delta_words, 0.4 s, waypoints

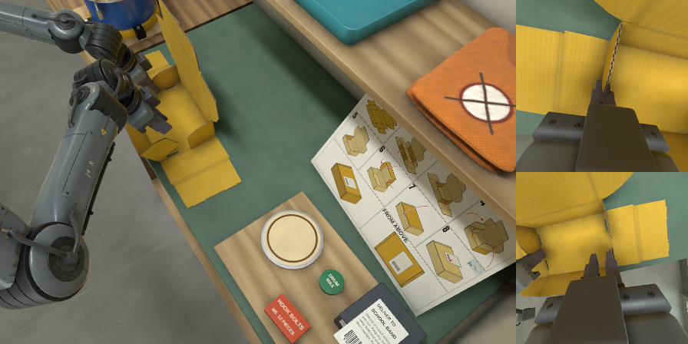R -227 723 547, 32 92 23, 49 5 -87, 16. L -298 819 742, 30 94 17, 50 0 -86, 2. Base. Camera 1638, 0 87 50, 100 1 0

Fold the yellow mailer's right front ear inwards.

R right 2 near 18 tipaway 2 tipright 9 open 24 L left 2 down 10 tipaway 0 close 2 B500501500
